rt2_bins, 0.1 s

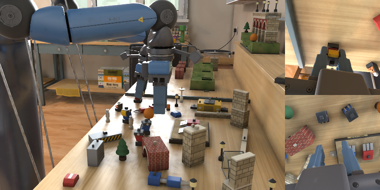R 369 -72 905, 1 0 -100, -3 100 0, 37. L 243 259 835, -21 2 -98, -10 -100 0, 23. Base. Camera 461 -746 1138, -19 94 -29, 98 20 0

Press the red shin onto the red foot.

0 117 116 126 128 127 129 155 128 128 128 128 128 128 255 128 128 128
